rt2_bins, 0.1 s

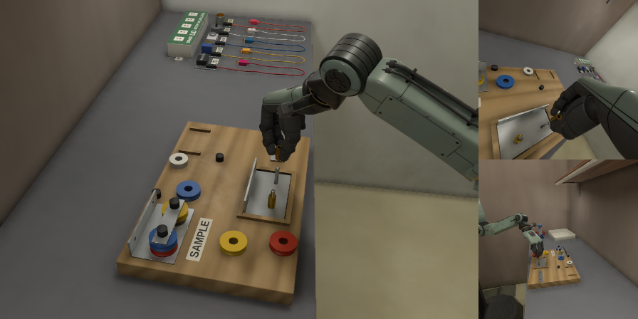R 490 -270 126, 0 0 -100, 51 -86 0, 6, tips 19 43 148, 31 68 150, 8 68 150, -14 50 72. Base. Camera 543 410 633, 3 -78 -62, -100 -6 3

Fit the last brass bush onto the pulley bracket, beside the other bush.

0 128 129 124 124 123 128 255 128 128 128 128 128 128 128 128 128 128 128 128 128 128 128
